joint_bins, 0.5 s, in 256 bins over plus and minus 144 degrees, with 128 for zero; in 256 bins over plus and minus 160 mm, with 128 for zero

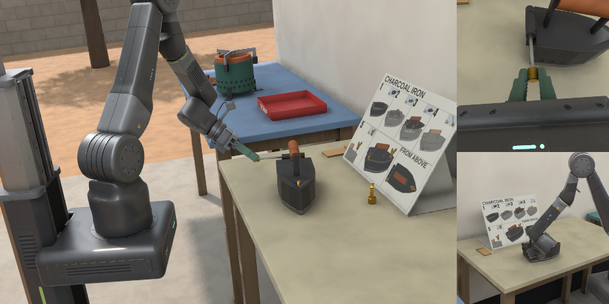R joints -62 44 101 104 -51 114, 394 308 887, 77 -16 -62, 2 -96 27, 16. Torso joints 459. Camera 418 -1144 1469, -6 93 -36, 99 3 -10

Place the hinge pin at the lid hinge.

128 128 128 128 128 128 101 128
